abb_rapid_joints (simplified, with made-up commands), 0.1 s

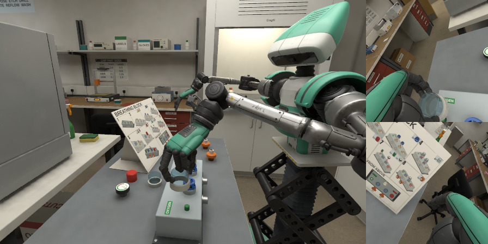R joints 101 74 -88 105 -107 65 -146, 544 -337 194, 0 0 -100, 100 0 0, 96, tips 15 -12 123, 21 106 124, 4 106 125, -13 107 122, -28 104 102. L joints 60 77 -46 117 53 -90 71, 485 382 178, 0 0 -100, -79 -61 0, 41, tips 16 -18 124, 24 -74 126, 6 -74 125, -10 -43 56, -22 -42 51. Torso joints 270. Base. Camera 433 799 438, 10 -95 -28, -99 -11 1
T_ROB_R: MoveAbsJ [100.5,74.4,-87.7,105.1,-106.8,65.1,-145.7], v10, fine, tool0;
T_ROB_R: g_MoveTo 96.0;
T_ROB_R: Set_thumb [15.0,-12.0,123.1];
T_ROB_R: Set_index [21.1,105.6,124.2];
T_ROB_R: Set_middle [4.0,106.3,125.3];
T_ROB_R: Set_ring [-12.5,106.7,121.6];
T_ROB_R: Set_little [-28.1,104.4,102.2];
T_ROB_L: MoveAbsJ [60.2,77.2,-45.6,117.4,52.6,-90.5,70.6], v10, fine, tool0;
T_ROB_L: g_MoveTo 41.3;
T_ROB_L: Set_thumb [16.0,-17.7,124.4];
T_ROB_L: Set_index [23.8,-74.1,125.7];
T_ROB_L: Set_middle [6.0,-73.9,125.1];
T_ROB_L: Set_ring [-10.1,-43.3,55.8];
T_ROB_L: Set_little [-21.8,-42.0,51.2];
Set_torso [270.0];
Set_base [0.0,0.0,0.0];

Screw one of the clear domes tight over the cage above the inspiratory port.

T_ROB_R: MoveAbsJ [100.4,74.3,-87.7,105.0,-106.9,65.0,-145.6], v10, fine, tool0;
T_ROB_R: Set_thumb [14.9,-12.0,123.1];
T_ROB_L: MoveAbsJ [61.7,70.9,-46.8,122.5,49.6,-99.9,78.2], v400, fine, tool0;
T_ROB_L: g_MoveTo 26.8;
T_ROB_L: Set_thumb [17.3,-39.5,119.9];
T_ROB_L: Set_index [22.7,-62.4,123.5];
T_ROB_L: Set_middle [5.9,-63.8,122.3];
T_ROB_L: Set_ring [-10.4,-42.7,56.0];
T_ROB_L: Set_little [-21.1,-41.1,52.0];
Set_base [-0.1,0.1,0.0];
